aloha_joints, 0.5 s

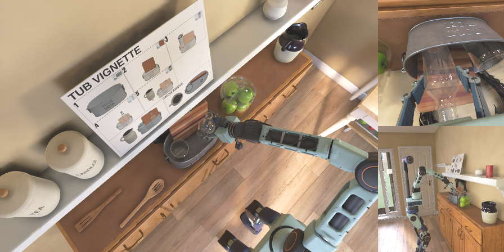R joints 78 42 77 115 -62 24 21, 603 -113 166, 64 12 -76, -19 98 0, 77. Torso joints 399. Base. Camera 383 212 1154, 26 -25 -93, -70 -72 0
[1.370, 0.736, 1.348, 2.011, -1.090, 0.418, 0.375, 0.56, 0.399, 0.000, 0.000, 0.000]

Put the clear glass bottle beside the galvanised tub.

[1.282, 0.719, 1.190, 2.049, -1.224, 0.294, 0.511, 0.49, 0.400, 0.000, 0.000, 0.000]
